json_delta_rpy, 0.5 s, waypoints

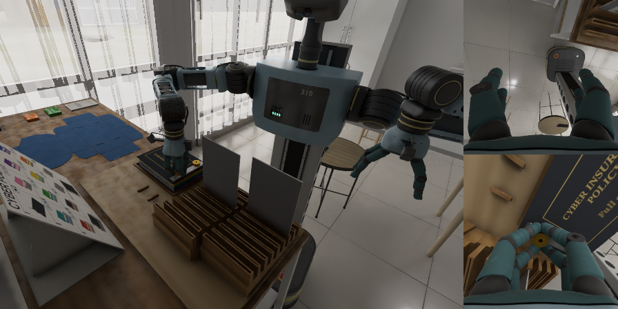R 391 -262 82, 0 0 -100, -93 -36 0, 0, tips 19 -6 131, 19 6 131, -19 6 131, -19 -8 130. L 273 299 234, 0 0 -100, 0 -100 0, 112, tips 19 66 131, 19 -66 131, -19 -66 131, -19 66 131. Base. Camera 854 209 576, -72 -42 -55, -53 85 5

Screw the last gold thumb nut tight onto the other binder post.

{"right": {"position": {"x": 0.3, "y": -0.2, "z": -0.2}, "rotation": {"roll": -0.2, "pitch": -0.2, "yaw": -69.5}, "thumb": {"thumb_x": -0.1, "thumb_y": 4.2, "thumb_z": -1.7}, "index": {"index_x": 0.0, "index_y": -5.9, "index_z": -2.6}, "middle": {"middle_x": 0.0, "middle_y": -5.1, "middle_z": -2.1}, "ring": {"ring_x": 0.0, "ring_y": 3.8, "ring_z": -1.6}}, "left": {"position": {"x": 0.0, "y": -0.2, "z": 0.0}}, "base": {"forward": -0.2, "left": 0.0, "turn_left": 0.0}}
